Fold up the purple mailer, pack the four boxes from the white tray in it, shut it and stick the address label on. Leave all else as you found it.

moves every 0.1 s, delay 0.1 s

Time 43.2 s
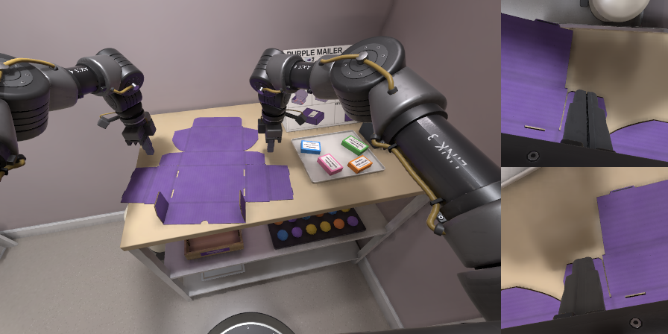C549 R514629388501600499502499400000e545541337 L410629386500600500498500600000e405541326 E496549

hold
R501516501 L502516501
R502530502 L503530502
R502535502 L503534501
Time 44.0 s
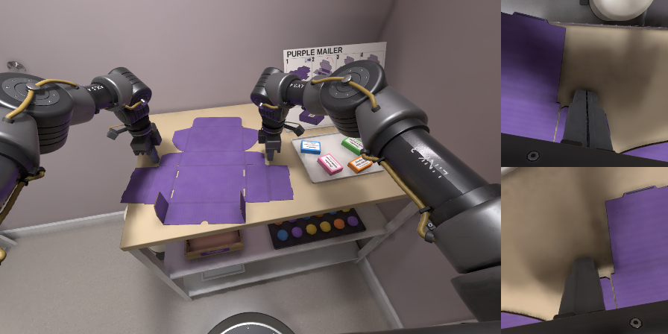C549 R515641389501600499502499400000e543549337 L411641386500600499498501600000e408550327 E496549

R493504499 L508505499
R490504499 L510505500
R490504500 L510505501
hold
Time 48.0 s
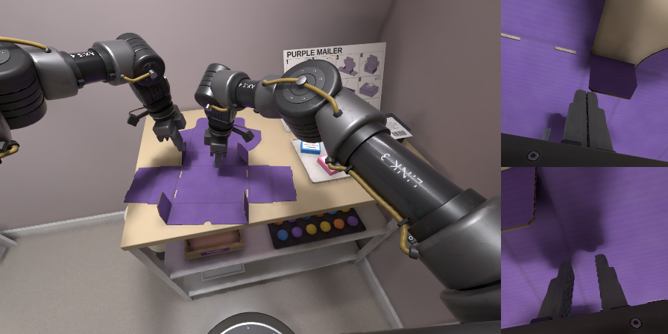C549 R466631371483599500502500400039e523546331 L439617375512599500498500600010e397532323 E496549

R479528476499500503534 L487496430499500506540e461480477
R490531488 L488500429499500506540e468485479
R497525494 L491503433499500506532e476490483
R500514499 L493507443499500505500e483494488
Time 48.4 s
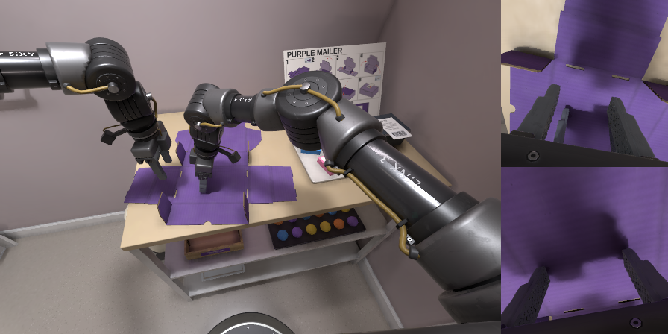C549 R459639362480598499502499400081e522551330 L435615352505600500498500600060e387527316 E496549

R501513499 L496513458e490500494
L498512477
hold
hold
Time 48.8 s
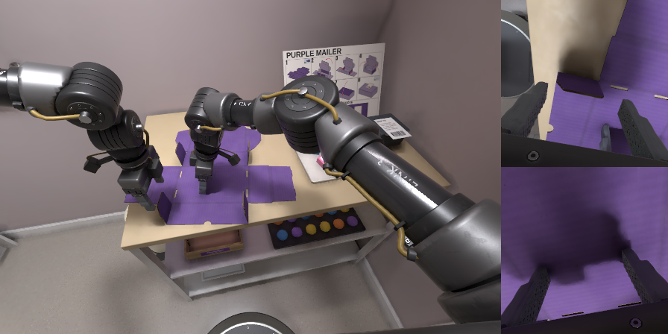C549 R458640363479598500502500400080e521552331 L433619334501600500498500600078e381526313 E496549

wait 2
L499501502
hold
L498501503
hold
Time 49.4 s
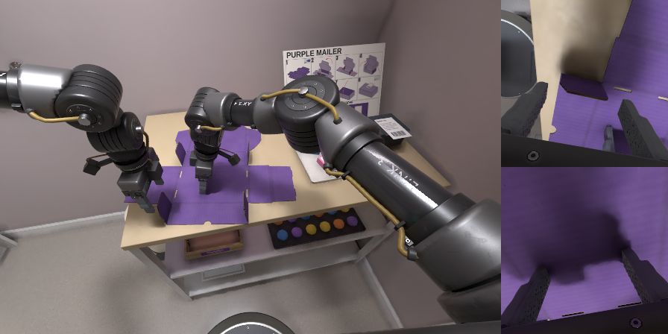C549 R458640363479598500502500400080e521552331 L433619334501600500498500600078e381526313 E496549

hold
hold
L504515501
L507529501500501500500
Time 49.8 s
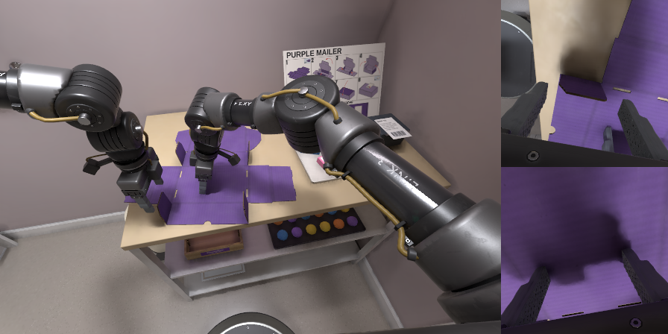C549 R458640363479598500502500400080e521552331 L433619335501600500498500600078e381526313 E496549

L506538500
L503536501
L500529501
L500520502
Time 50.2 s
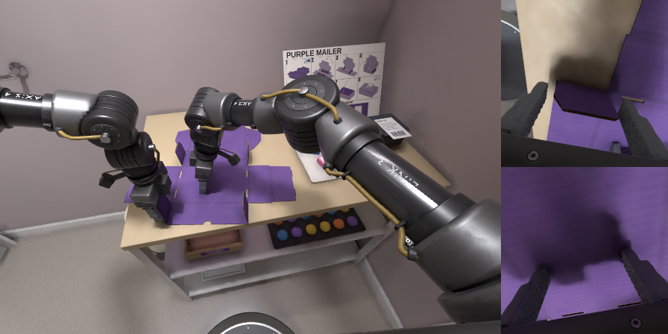C549 R458640363479598500502500400080e521552331 L435633334500600500499500600078e383537317 E496549

L499508505
L500498507
L500491509
L500488510
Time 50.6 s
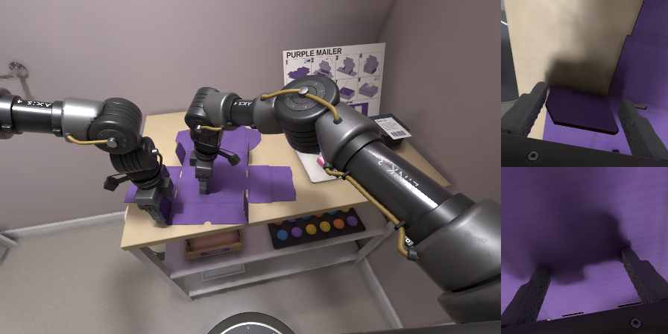C549 R458640363479598500502500400080e521552331 L435634336500600500499500600078e384537317 E496549

L500488511
L500487514
L501488517500500500500e506488501
L501489519
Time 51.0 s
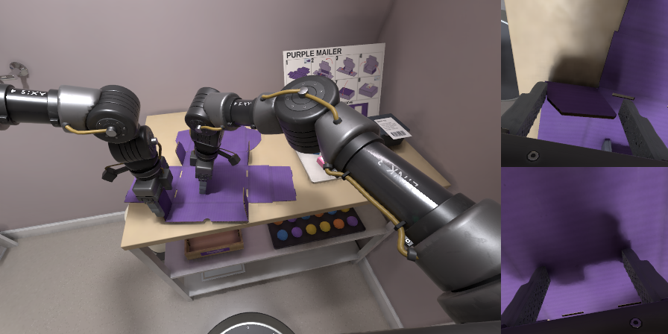C549 R458640364479598500502500400080e521552331 L435628339500600499499501600079e385534318 E496549

L501491522
L501492524502500500503
L501494526
L500497528502500500508
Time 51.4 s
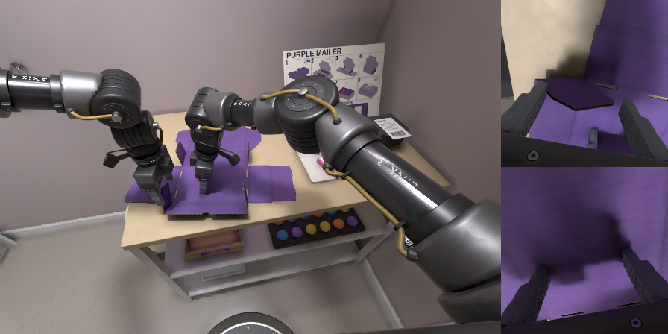C549 R458640364479598500502500400080e521552331 L436624345500600498500502600084e388531319 E496549

L500499529
L500501529
L500504528
L499507526
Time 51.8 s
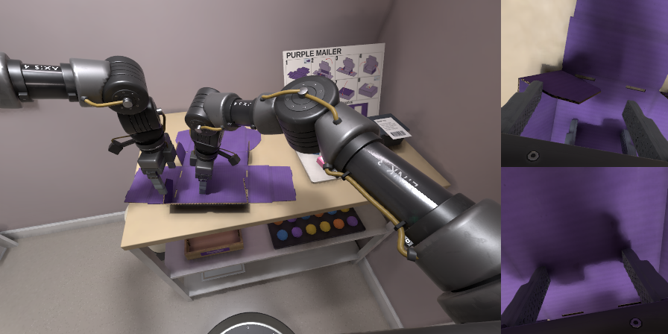C549 R458640364479598500502500400080e521552331 L436622353500600497500503600088e391530320 E496549

L499509523
L499510519
L499510514
L499509510
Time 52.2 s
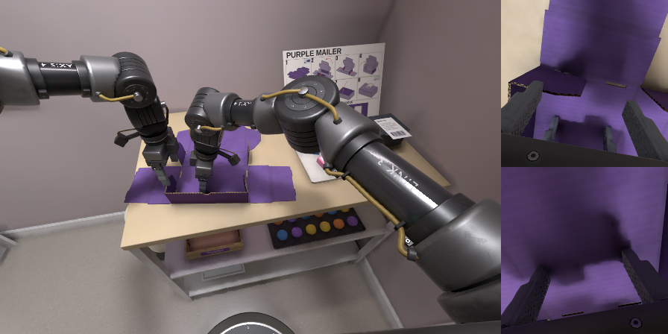C549 R458640363479598500502500400080e521552331 L436624361500600498500502600087e396532322 E496549

L499508506
hold
hold
R505493498499500499480
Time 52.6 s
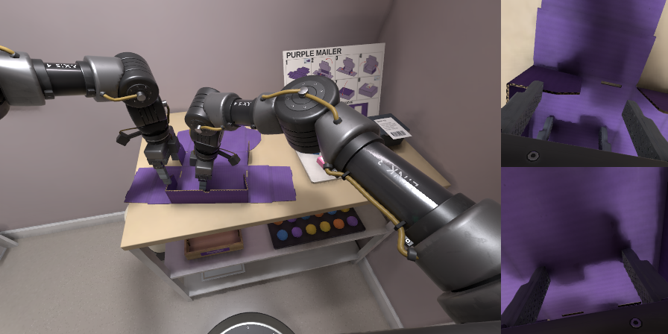C549 R458640363479598500502500400080e521552331 L436624362500600498500502600087e396532323 E496549

R509473497499500499460
R507452495500500500460
R504444487500500500460
R499450471e516464502 L499505499
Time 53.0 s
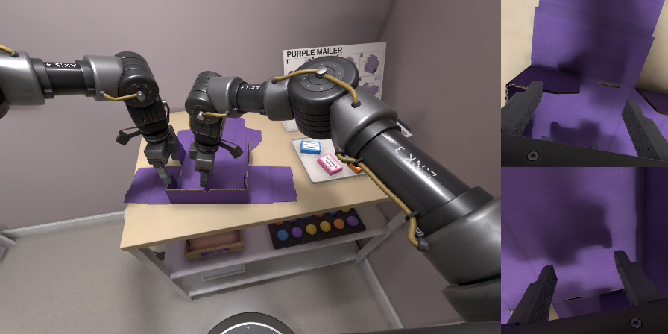C549 R460625360480598499502500400049e527542332 L436624362500600498499502600087e396532322 E496549

R497465460e514472501
R498484456e513486502
R500500461e507497502
R501520475
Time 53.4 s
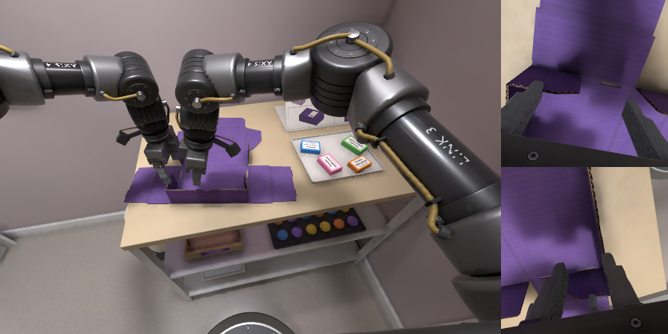C549 R460617345480598500502500400038e532535334 L436624362500600498499502600087e396532322 E496549

R500535489499500500492
R500542499
R500538503500500500482
R500526504
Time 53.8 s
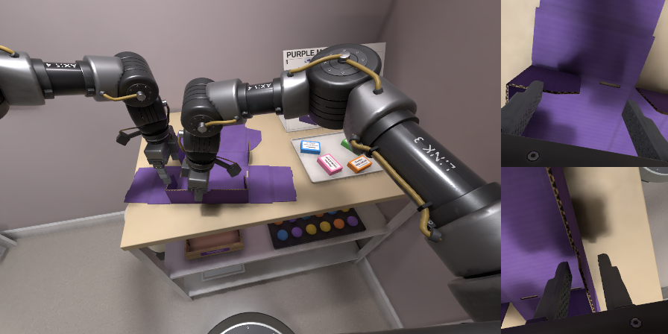C549 R460628342480598499502499400023e532542334 L436624362500600498499502600087e396532322 E496549

R500515503
hold
hold
hold
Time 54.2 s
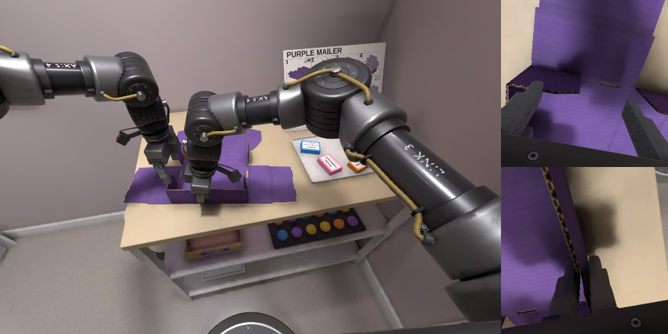C549 R460634343480598499502500400012e531547334 L436624362500600498499502600087e396532322 E496549

R500501500500500500488
hold
hold
R500500501
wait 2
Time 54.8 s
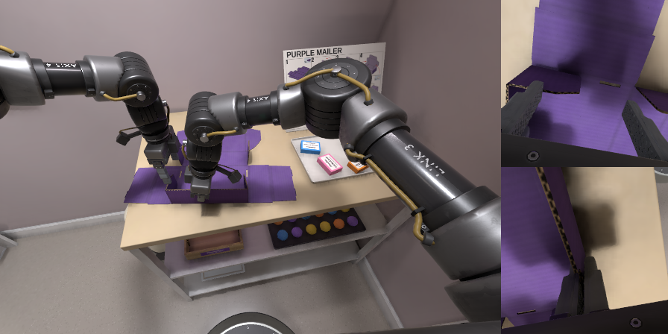C549 R460634343480598499502500400003e531547334 L436624362500600498499502600087e396532322 E496549

L499501500
L499494500e498491497
L498485504
L499478510
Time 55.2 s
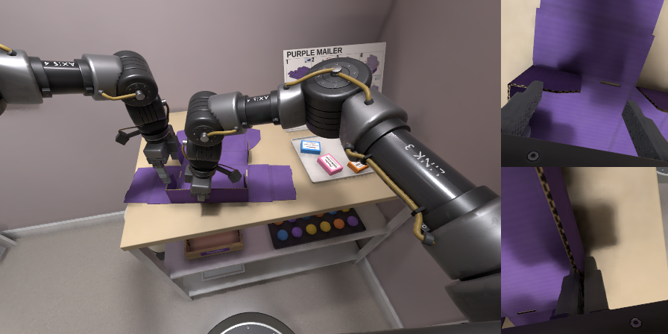C549 R460634343480598500502500400003e532546334 L436623362500600499499501600087e396531322 E496549

L500480520501499500496
L499488529
L498495536500500500493
L498498539
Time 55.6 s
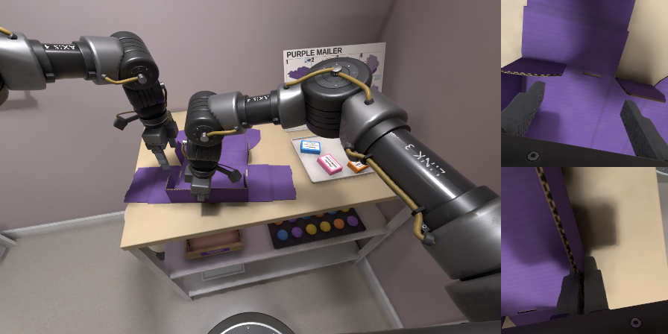C549 R460634343480598500502500400003e531546334 L435616372500600499499501600080e403527323 E496549

R500502500 L499501538500500500500
R500504500 L499504534
R500506499 L499506530
R500508499 L499509525
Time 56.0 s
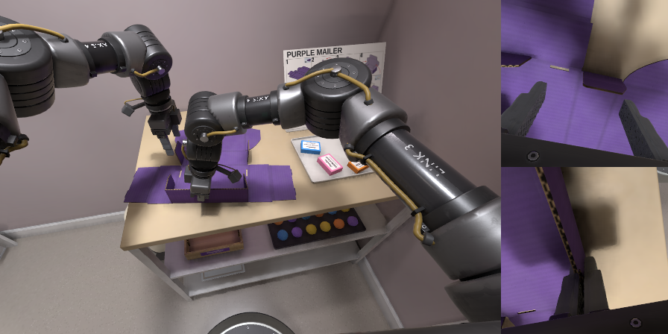C549 R460634343480598500502500400003e531547334 L434617385501600499499501600080e417532328 E496549

R500510499 L499509517501500500497
L500507509
hold
L499501501
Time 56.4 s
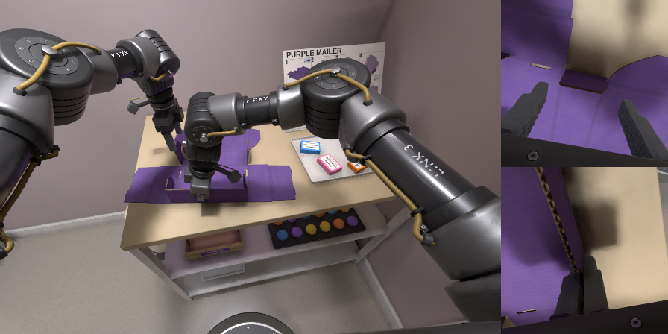C549 R460634343480598501502501400003e531547335 L434619390501600500499500600077e423536330 E496549

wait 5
L500501501
hold
hold
hold
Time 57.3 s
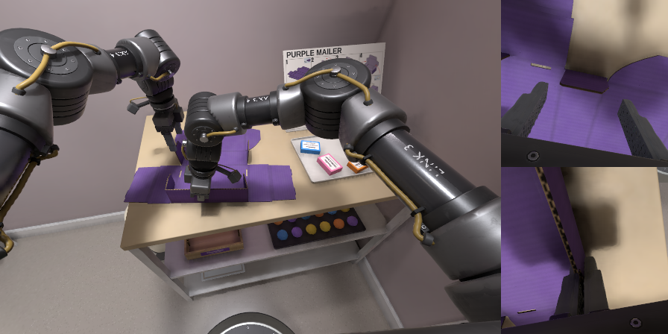C549 R460634343480598501502501400003e531547335 L434619390501600500499500600077e423536330 E496549

L499514501
L498527501
L498538501
L499536502
L500530501
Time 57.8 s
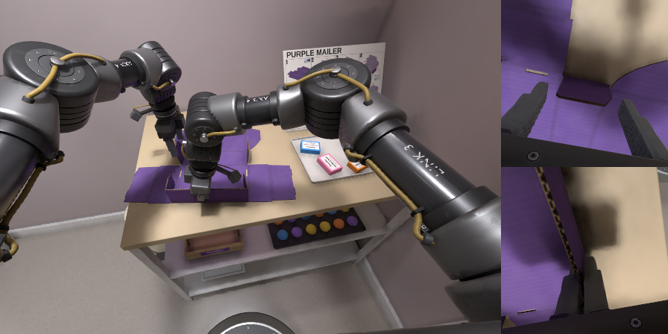C549 R460634343480598501502501400003e531547335 L434627390501600500499500600077e422541330 E496549

L500521500
L500508498
L499498495
L500490494
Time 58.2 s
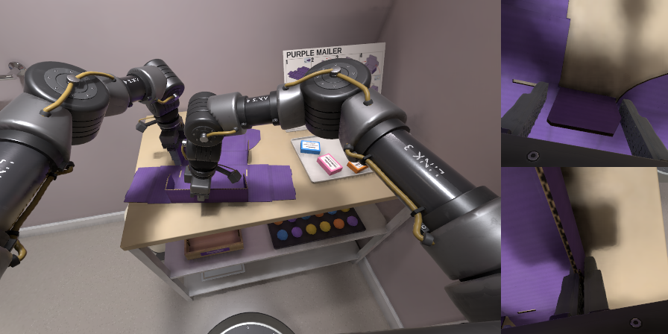C549 R460634343480598501502501400003e531547335 L434635389500600500499500600077e422547331 E496549

L500489493
L501489491
L500488488
L500488486
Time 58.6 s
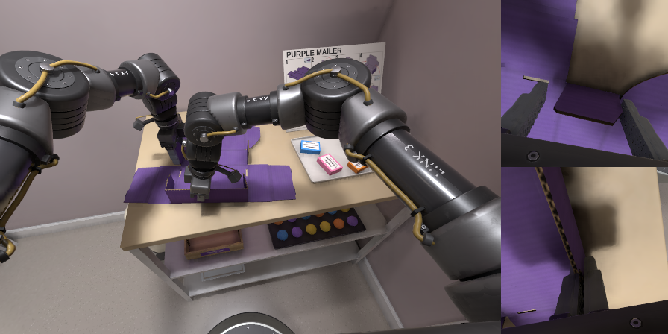C549 R460634343480598500502500400003e531547335 L434630386500600501499499600078e415541329 E496549

R500510501 L500489484
L501492482
L501493480497500500503
L501495477497500500500
